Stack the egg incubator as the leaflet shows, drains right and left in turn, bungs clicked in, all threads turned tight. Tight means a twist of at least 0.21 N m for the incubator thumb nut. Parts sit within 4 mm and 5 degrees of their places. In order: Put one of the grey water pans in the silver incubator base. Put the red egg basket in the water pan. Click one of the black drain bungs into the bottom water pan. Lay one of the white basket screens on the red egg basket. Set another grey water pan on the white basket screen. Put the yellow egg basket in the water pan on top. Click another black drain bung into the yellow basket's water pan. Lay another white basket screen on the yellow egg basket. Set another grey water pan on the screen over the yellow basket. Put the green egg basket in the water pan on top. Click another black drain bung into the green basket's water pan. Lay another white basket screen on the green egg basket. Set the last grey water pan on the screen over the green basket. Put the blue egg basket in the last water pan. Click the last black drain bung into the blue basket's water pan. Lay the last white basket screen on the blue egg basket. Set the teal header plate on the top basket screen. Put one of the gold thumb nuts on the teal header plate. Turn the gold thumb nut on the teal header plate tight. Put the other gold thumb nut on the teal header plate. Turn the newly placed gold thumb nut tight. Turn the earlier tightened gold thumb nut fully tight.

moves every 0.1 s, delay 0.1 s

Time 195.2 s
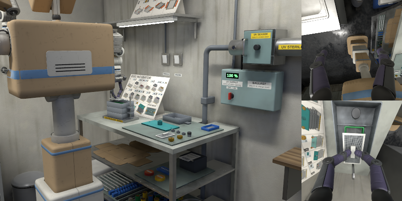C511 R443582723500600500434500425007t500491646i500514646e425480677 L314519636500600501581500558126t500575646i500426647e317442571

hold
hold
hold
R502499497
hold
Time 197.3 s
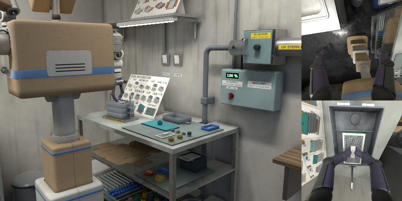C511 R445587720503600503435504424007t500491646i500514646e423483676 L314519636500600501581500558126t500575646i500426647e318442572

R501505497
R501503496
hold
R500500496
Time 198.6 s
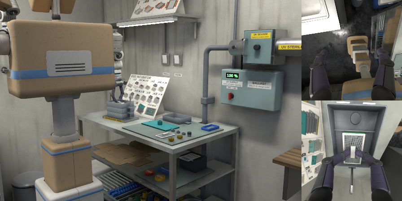C511 R445588720503600503435504424015t500486646i500517646e423484676 L314519636500600501581500558126t500575646i500426647e318442572

Rt500491500i500511501
Rt500497500i500510501
R500500496i500508501
Ri500507501
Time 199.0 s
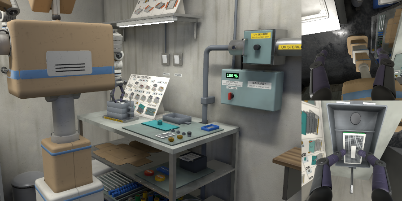C511 R445588720503600503435504424032t500477646i500526646e423484676 L314519636500600501581500558126t500575646i500426647e318442572

hold
Ri500504501
R501494497i500503501
R501482497i500502501
R501467496501500499500i500496500
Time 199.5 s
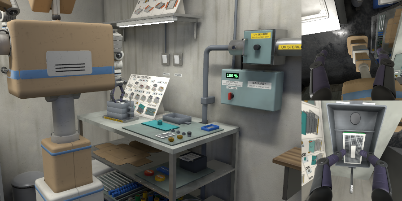C511 R445586720503600503435504424036t500477646i500530647e423481676 L314520636500600501581500558126t500575646i500426647e318442572

R501456495i500492500
R509455488
R523465477498501500500e507479496
R535481467497502499500e509488500
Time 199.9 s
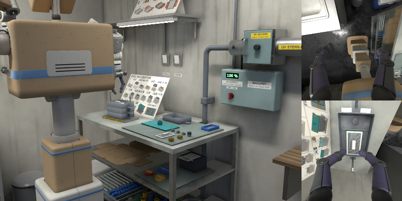C511 R447569718504600504435505425030t500477646i500524647e422469671 L314520635500600501581500558126t500575646i500426647e318442572

R541493463497502499500e510496504
R546499462497502499500
R548501465498502499500
R550502471498502498500
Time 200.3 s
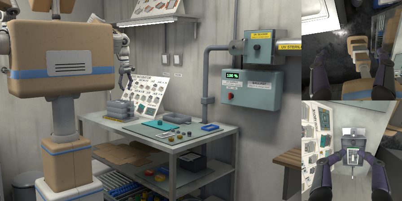C511 R465566704504600500432503427028t500477646i500522647e427467673 L314519636500600501581500558126t500575646i500426647e318442572

R554503478498503498500
R556507485497503499500
R556513490497503499500
R555518491
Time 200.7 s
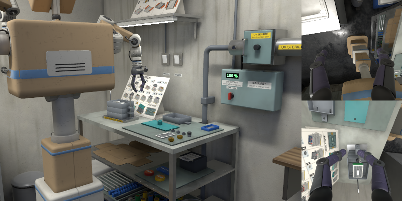C511 R486569696506600497430502429028t500477646i500522647e444471680 L314519636500600501581500558126t500575646i500426647e317442572

R553522491499502498500
R551523491498502498500
R551524491498503498500
R551525491499503499500
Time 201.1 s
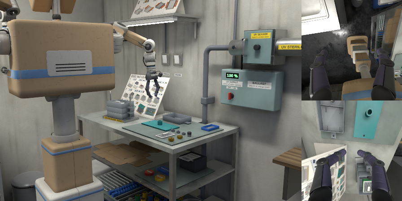C511 R508578694507600493427501431028t500477646i500522647e463481684 L314519636500600501581500558126t500575646i500426647e317442571

R551525491499502499500
R551525492499502499500
R549526493499502498500
R539525494499502498500
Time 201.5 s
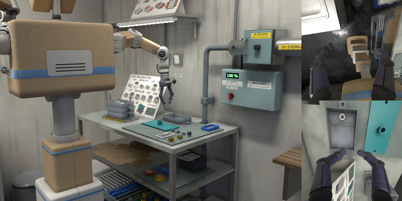C511 R530589691508599490425499434028t500477646i500522647e484492680 L314519636500600501581500558126t500575646i500426647e317442571

R529524494
R516518496
R506508498
hold
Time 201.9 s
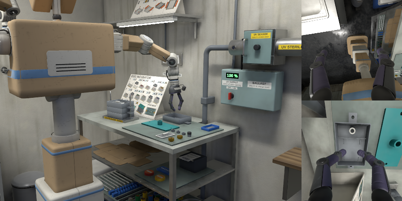C511 R540598690509599489424499435028t500477646i500522647e493498675 L314519636500600501581500558126t500575646i500426647e317442571

R499499498
hold
R500501497t500488500i500511500
R500504497t500477500i500523500
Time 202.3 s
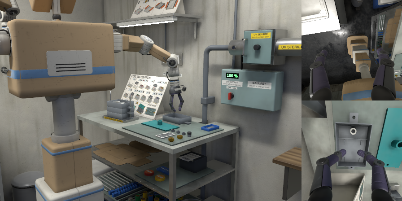C511 R540598690509599490424500435029t500477646i500522647e493498675 L314520636500600501581500558126t500575646i500426647e317442572

R499505497t500467500i500534500
R499505497t500462499i500539499
R498505498t500473500i500529499
R499505497t500485499
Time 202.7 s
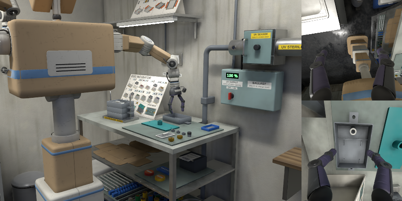C511 R541600690509599490424500435104t500438647i500559648e494500675 L314519636500600501581500558126t500575646i500426647e317442572

R499506497
R499506497
R499508497
R499511497
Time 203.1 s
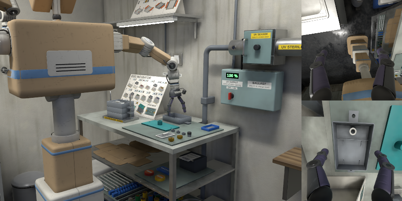C511 R540603689509599489424500435123t500430646i500569647e494502675 L314519636500600501581500558126t500575646i500426647e317442572

R499515497
R500517498
R500514498
hold
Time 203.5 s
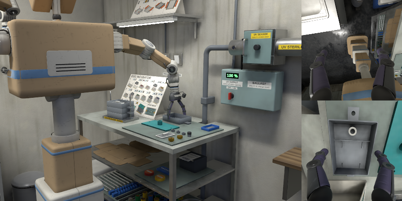C511 R540609689509599489424500435123t500430646i500569647e496506673 L314519636500600501581500558126t500575646i500426647e317442572

hold
hold
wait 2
R498499498
hold
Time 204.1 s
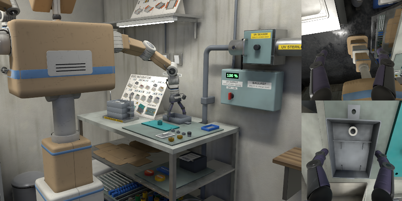C511 R540610689509599490424500435123t500430646i500569647e496506673 L314519636500600501581500558126t500575646i500426647e317442572

hold
hold
Rt500506500i500495500
hold
hold
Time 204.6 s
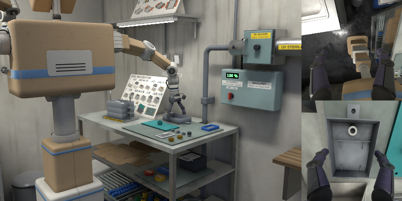C511 R540610689509599490424500435115t500434646i500566647e496506673 L314519636500600501581500558126t500575646i500426647e317442572

Rt500503500i500496500
Ri500496500
Rt500499500i500496500
Rt500496500i500496500
Rt500510502i500483502
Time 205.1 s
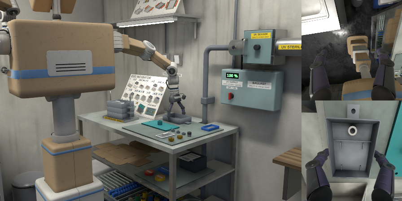C511 R540610689509599490424500435109t500435646i500561647e496506673 L314519636500600501581500558126t500575646i500426647e317442572

Rt500525502i500464500
Rt500537500i500449495
hold
Rt500536498i500448492
R497494497500499500500
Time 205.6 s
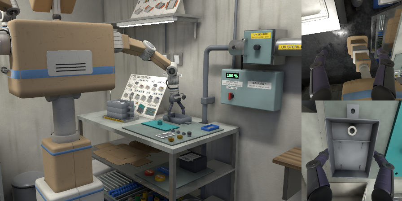C511 R540610689509599489424500435103t500439647i500558647e496506673 L314519636500600501581500558126t500575646i500426647e317442572

R496484497500497500500
R489474497500490500500t500535499i500448493
R480468496500481500500
R471468495500473500500
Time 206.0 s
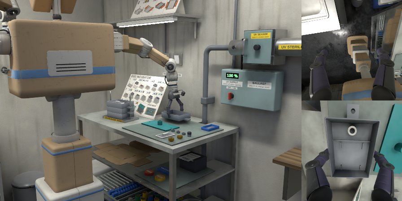C511 R536601689511599491434500425103t500439646i500558647e487500679 L314519636500600501581500558126t500575646i500426647e317442572

R467471494500468500500
R467475493499466500500
R466477493499466501500e450489511
R466477493499465501500
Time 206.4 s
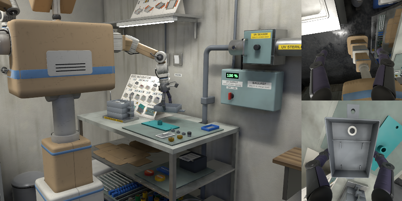C511 R524591688514599496469501405103t500439646i500558647e472496684 L314520636500600501581500558126t500575646i500426647e317442572

R466476493500465501500
R466476494500465501500
R466477494499466501500
R466477493499466500500
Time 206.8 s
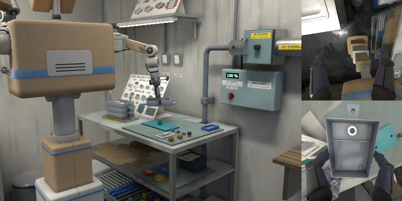C511 R508581686514599504524501403103t500439646i500558647e453490685 L314520636500600501581500558126t500575646i500426647e317442572

R467476493499466500500e460484493
R468477494499466501500e463474491
R468477496499465501500e466473488
R468478499500465501500e464479487
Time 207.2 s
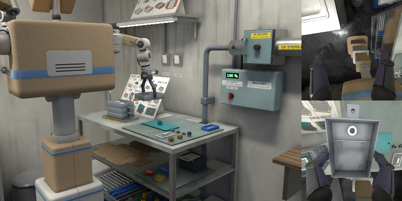C511 R494571685511599510567500426103t500439646i500558647e442480682 L314519636500600501581500558126t500575646i500426647e317442572

R469480501500466501500e465479485
R469482506500466501500e468477483
R470484511500465500500e468483483
R472488516500466500500e469493486
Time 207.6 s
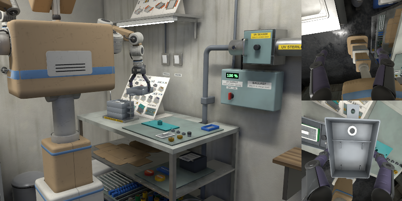C511 R482564688505599513592500461103t500439646i500558647e435472678 L314519636500600501581500558126t500575646i500426647e318442572

R471491521500466500500e473500488
R471493524499465501500e477501490
R471494525500465500500e484496490
R471495524500466500500e488496492
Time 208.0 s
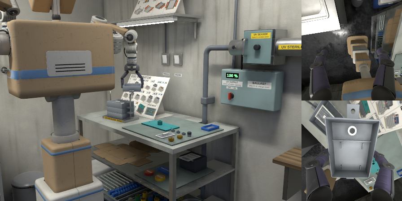C511 R468561699498599513599500517103t500439646i500558647e426468673 L314520636500600501581500558126t500575646i500426647e318442572

R471496524501467500500
R470498524500466501500
R471501524500467501500
R476506519500472500500e501507504
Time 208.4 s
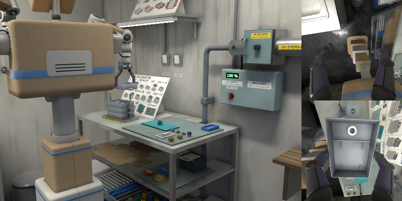C511 R455560710491599510580501560103t500439646i500558647e424468672 L314520636500600501581500558126t500575646i500426647e317442572

R483512513501479500500e503508505
R490511506501488501500e503511506
R496506501e501511505
R500501498e501507504
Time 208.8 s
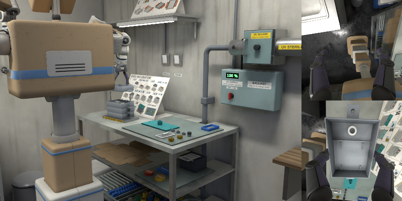C511 R449565715489599508565501576103t500439646i500558647e425470673 L314519636500600501581500558126t500575646i500426647e318442571

Re501506503
hold
R502501497501500500500
R502504498
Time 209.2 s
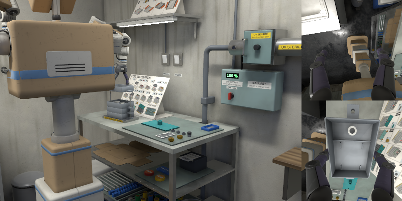C511 R449565715489599509566500576103t500439646i500558647e425470673 L314519636500600501581500558126t500575646i500426647e318442572

R501506498501499499500
R501507497
R501506497
R501506497
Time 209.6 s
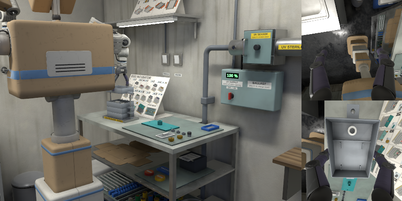C511 R449568716490599510565499576103t500439646i500558647e424472673 L314519636500600501581500558126t500575646i500426647e318442572

R501506497
R501506496
R501505496
hold
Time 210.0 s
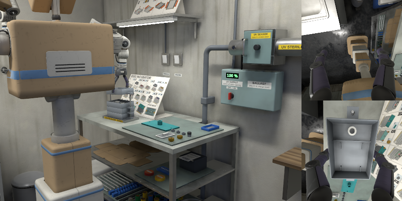C511 R449570716490599510565499576103t500439646i500558647e424474674 L314520636500600501581500558126t500575646i500426647e318442572

hold
R502497496
R502491495
R503487495
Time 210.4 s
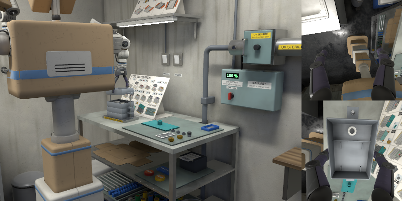C511 R449569716490599510565499576103t500439646i500558647e424473674 L314520636500600501581500558126t500575646i500426647e318442572

R504485494
R504490494
hold
hold
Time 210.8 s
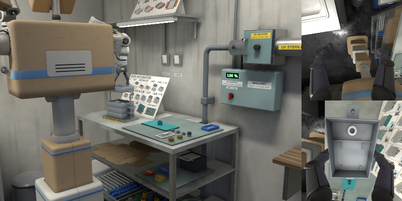C511 R450565715490599510565499576103t500439646i500558647e424471673 L314519635500600501581500558126t500575646i500426647e318442571

hold
hold
hold
R502499496
hold
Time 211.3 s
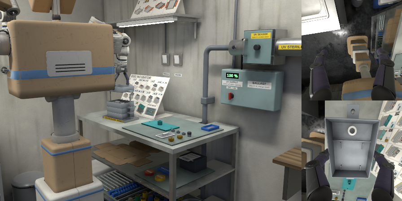C511 R450565715490599510565499576103t500439646i500558647e424471673 L314519636500600501581500558126t500575646i500426647e318442572

hold
R501499497
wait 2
R499501498500500501500
R497503499
R497505498
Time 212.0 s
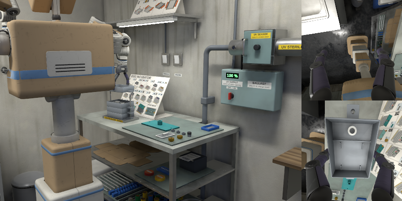C511 R450566715489599510565500576103t500439646i500558647e425471673 L314519636500600501581500558126t500575646i500426647e318442572

R499506497
R500506497
R501506497
R501506497
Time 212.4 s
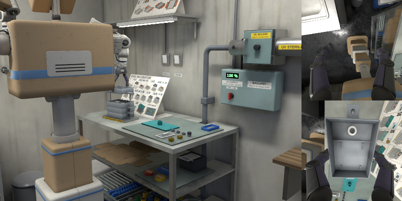C511 R449568716489599510565500576103t500439646i500558647e424473674 L314519636500600501581500558126t500575646i500426647e318442572

R501505497
R501503497
Rt500536499i500449493
hold
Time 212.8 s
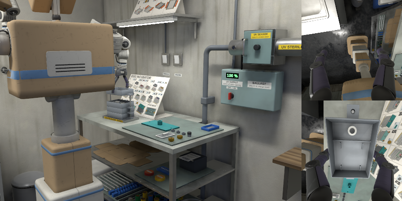C511 R449571716489599510565500576103t500439646i500558647e424474674 L314519636500600501581500558126t500575646i500426647e318442572

hold
R501501496
R501503496
R501504496
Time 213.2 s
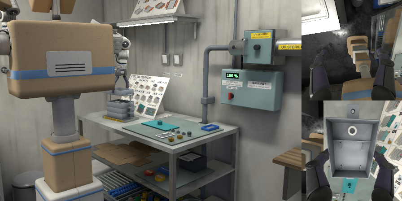C511 R449571716489599510565500576103t500439646i500559647e424475675 L314519636500600501581500558126t500575646i500426647e318442572

R501504496
R501504496
R501504496
R501502497
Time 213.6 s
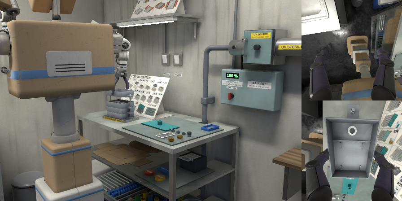C511 R449573715489599510565500576103t500439646i500559647e424476675 L314519636500600501581500558126t500575646i500426647e318442572

hold
hold
hold
R501510496e502510504
R500520497e504517507
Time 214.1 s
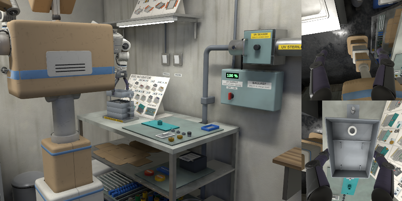C511 R449574716489599510565500576103t500439646i500559647e424477675 L314519636500600501581500558126t500575646i500426647e318442572

R500523497
R501518497
R501510496
hold
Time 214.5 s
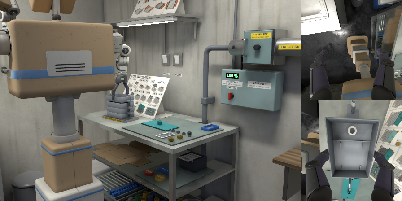C511 R449583716489599510565500576103t500439646i500559647e425482677 L314520636500600501581500558126t500575646i500426647e317442572

hold
hold
R501500497t500527501i500461498
Rt500509501i500487501
Rt500499500i500501500
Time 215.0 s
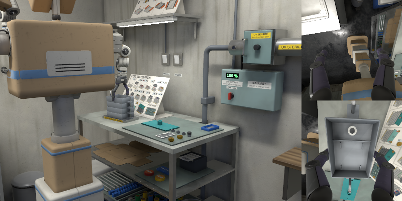C511 R449583715489599510565500576105t500438646i500560647e425482677 L314519636500600501581500558126t500575646i500426647e318442572

Rt500497500i500503500
Rt500495500i500504501
Rt500493500i500508500
Rt500495500i500506500
Rt500498500i500503499
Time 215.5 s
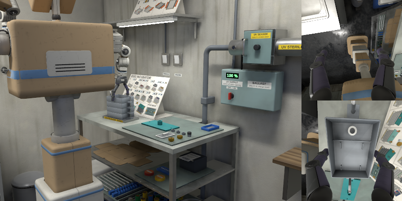C511 R449583715489599510565500576118t500432646i500566647e425482677 L314519636500600501581500558126t500575646i500426647e318442572

R500498497t500501500
R500488497
R502475496500501500500
R508463491500503500500
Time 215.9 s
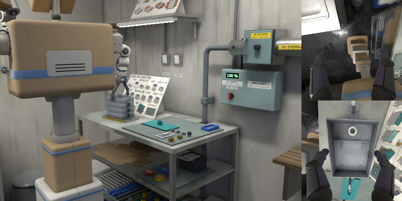C511 R449580716489599510565500576120t500431646i500568646e424479676 L314519636500600501581500558126t500575646i500426647e317442572

R515459484500506500500
R528472474500511501500
R540489465500516501500e514490503
R547501462500518501500
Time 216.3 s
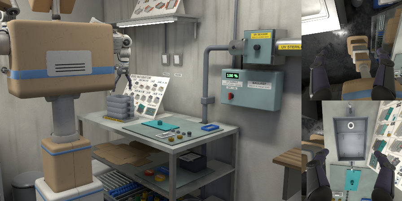C511 R457566709490599512574499567120t500432646i500568646e428470675 L314519635500600501581500558126t500575646i500426647e318442572

R549505463500519501500
R550508466501519501500
R550511469501519500500
R552513470501519500500
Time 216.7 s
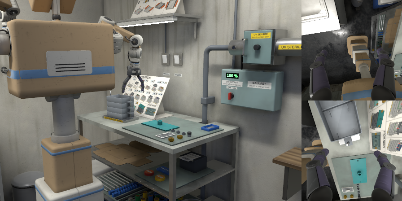C511 R477569695492598516589500545120t500432646i500568646e444471680 L314519636500600501581500558126t500575646i500426647e317442572

R551513472501519500500
R551514473501518500500
R552514473501519500500e537513502
R551514473501519500500
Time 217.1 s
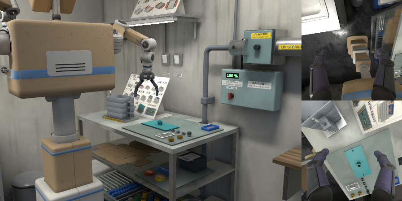C511 R498575685496598519598500520120t500432646i500568646e467476682 L314519636500600501581500558126t500575646i500426647e317442572

R551514473501519500500
R551513473501518499500
R551514473501518499500
R550514474502519499500
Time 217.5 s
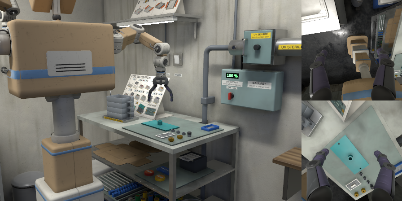C511 R520581674501598521600500493120t500432646i500568646e487483677 L314519636500600501581500558126t500575646i500426647e317442572

R550514474502519499500
R551514474502519499500
R552514473501519499500
R551514474501519499500
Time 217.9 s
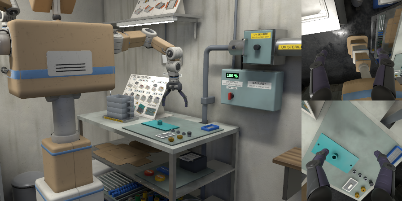C511 R541587664507597521594501466120t500432646i500568646e504491667 L314519636500600501581500558126t500575646i500426647e317442572

R551514475501519498500
R551515475502519498500
R551515475502519498500
R552515475502519498500
